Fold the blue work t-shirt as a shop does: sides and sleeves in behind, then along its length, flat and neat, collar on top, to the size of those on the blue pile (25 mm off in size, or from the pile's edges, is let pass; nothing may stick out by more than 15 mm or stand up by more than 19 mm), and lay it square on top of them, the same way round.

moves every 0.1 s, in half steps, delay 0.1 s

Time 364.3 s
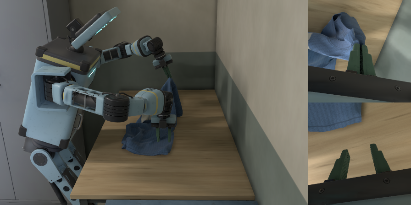C520 R508680612500600500600500492041e460611551 L520635735538593498592462495003e447604790

hold
R500498502498500500500
hold
hold
R500514514
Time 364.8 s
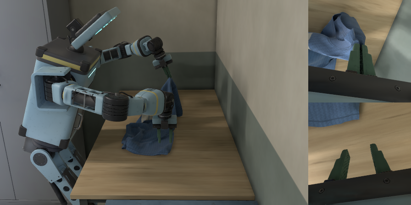C520 R509680611501600500600499495041e460611551 L520635735538593498592462495003e447604790

R501526528
R501534534
R501532534500500500497
R501532532
R499530532
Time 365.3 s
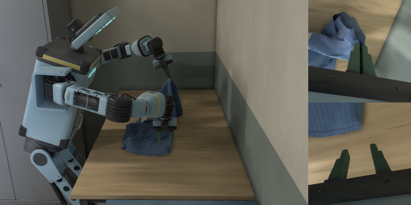C520 R509686617500600500600500495039e463614556 L520635735538593498592462495003e447604790

R501530532
R501532530
R501532520
R500530506
R500528500
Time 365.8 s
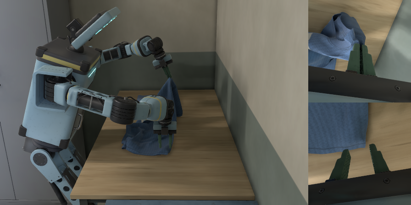C520 R509695625500600500600500495038e466620563 L520635735538593498592462495003e447604790

R500530500
R500530502
R500528500e500508508
R500516500
hold
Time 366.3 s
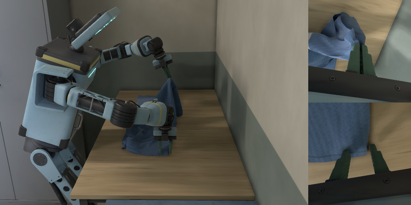C520 R509703625500600500600500495038e466624565 L520635735538593498592462495003e447604790

hold
hold
hold
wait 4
R500504500
R500506500
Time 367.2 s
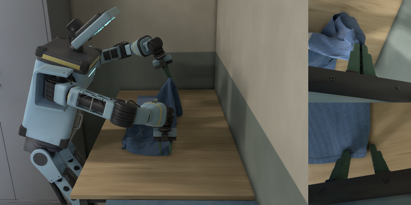C520 R509703625500600500600500495038e466623565 L520635735538593498592462495003e447604790

R500508500
R500508500
R500508500
R500508500500500502495 L500500500
hold
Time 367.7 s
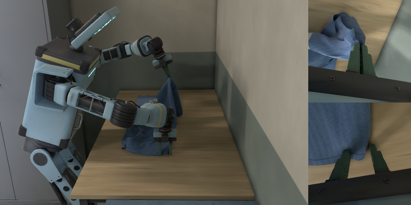C520 R509704626500600500600500495038e466624565 L520635735538593498592462495003e447604790

hold
hold
hold
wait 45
R500506500500502498494
hold
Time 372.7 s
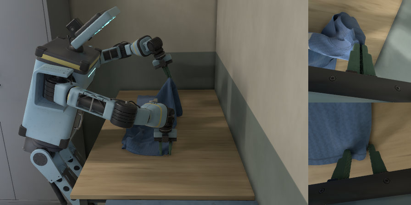C520 R509704626499600500600501495033e466624566 L520635735538593498592462495003e447604790

hold
hold
R502506498500500500495
hold
R500508498
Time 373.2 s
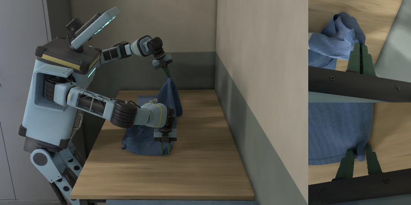C520 R509704626499600501600501494023e466624565 L520635735538593498592462495003e447604790

hold
R500506498500500498495
hold
R500508498
hold
R500508498498500500494
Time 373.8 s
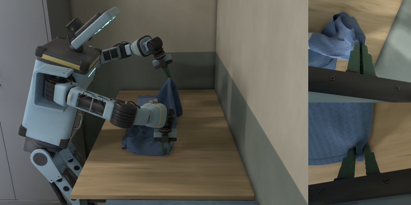C520 R509704626500600501600500495018e466624565 L520635735538593498592462495003e447604790

hold
hold
R500506500
R500506500500500498496
hold
R500508498
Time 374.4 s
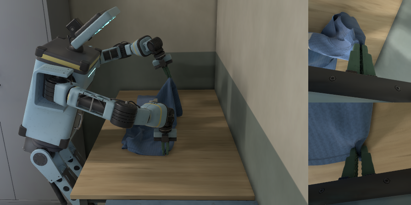C520 R509704626500600500600500495008e466624565 L520635735538593498592462495003e447604790

hold
R502506498500500500497
hold
R500508498498502500497
hold
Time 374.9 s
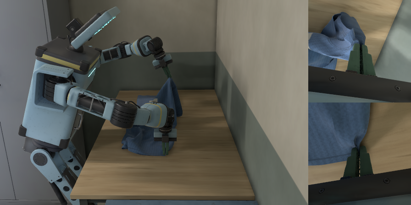C520 R509704626500600501600500495003e466624565 L520635735538593498592462495003e447604790

R500508500500500500500
hold
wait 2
R500482486500500496500 L500494498
R499456472500500494500 L500488496
R501438468500500494500 L498482496
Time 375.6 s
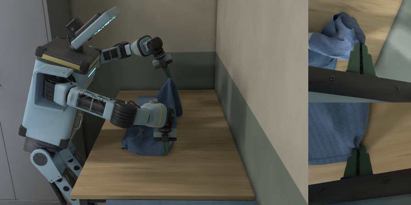C520 R509703625501600500600499495003e466624564 L520635735538593498592462495003e447604790

R499438468498500496500 L496484496502500498500
R499438470498500494500 L498484498
R499440470500500494500 L498484496
R501440468500500494500e485462466 L498484496
R501440468500500494500 L498486496500500498500e500490500
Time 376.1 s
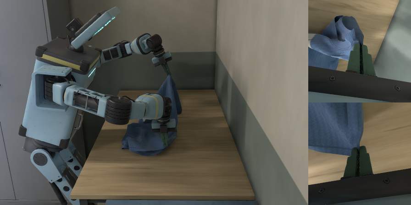C520 R509686616507600500600493495003e462615554 L519630734539592499592461495003e447602790

R501438470500500494500 L498486496
R499438472500500494500 L498484496
R499440470500500494500 L498486496
R501440468500500494500 L498484498500500498500
R503440468500500492500 L500482498
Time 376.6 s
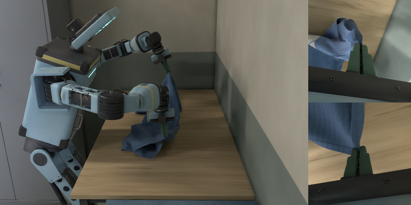C520 R509670608513599500599487495003e456606545 L518626733540592499592460495003e448600789

R503442466498500490500 L502478498500500496500
R505442466498500488500 L502478498500500496500
R505440466500500486500e471470475 L502478498500500494500
R505442466500500488500 L504478498
R505440466500500488500 L504476498500500496500
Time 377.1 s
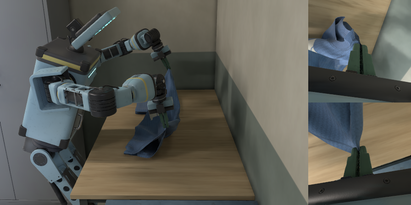C520 R510653599523597499597477495003e449600538 L519621732543590499590457495003e448598789

R505442466500500488500 L502478498500500496500
R505440466500500486500 L502476500500500494500
R503440466500500486500 L502476500500500494500
R503440466500500486500 L502476498500500496500
R505440466500500488500 L504476498500500496500
